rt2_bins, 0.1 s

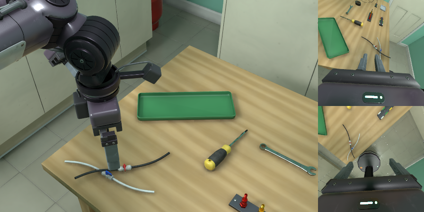R 504 -89 360, 0 0 -100, 0 -100 0, 110. L 478 280 208, 42 -66 -62, -71 -67 23, 22. Camera 496 -546 885, 16 69 -71, 97 -24 -2

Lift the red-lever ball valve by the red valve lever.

0 128 128 128 128 128 128 0 129 120 122 128 117 119 204
